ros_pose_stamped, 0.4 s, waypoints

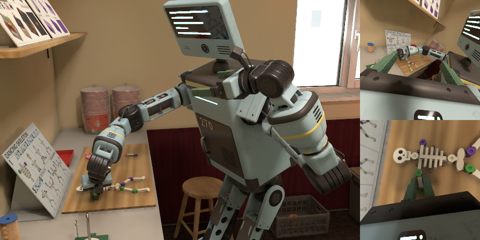R 562 -174 849, -2 -58 -81, -100 3 0, 18. L 334 336 1354, 30 -94 -16, -90 -33 27, 110. Base. Camera 867 1186 1528, -44 -86 -27, -89 46 -2
right_pose: {position: {x: 0.5620, y: -0.1744, z: 0.8487}, orientation: {x: 0.662, y: -0.684, z: 0.211, w: 0.221}}
right_gripper: {position: 0.0175}
left_pose: {position: {x: 0.3343, y: 0.3361, z: 1.3541}, orientation: {x: 0.671, y: -0.361, z: 0.466, w: 0.451}}
left_gripper: {position: 0.1100}
base: {forward: 0.0000, left: 0.0000, turn_left: 0.000}

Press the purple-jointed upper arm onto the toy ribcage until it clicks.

right_pose: {position: {x: 0.5620, y: -0.1744, z: 0.8587}, orientation: {x: 0.662, y: -0.683, z: 0.211, w: 0.223}}
right_gripper: {position: 0.0255}
left_pose: {position: {x: 0.3352, y: 0.3362, z: 1.3530}, orientation: {x: 0.671, y: -0.360, z: 0.466, w: 0.451}}
base: {forward: 0.0001, left: 0.0001, turn_left: 0.000}
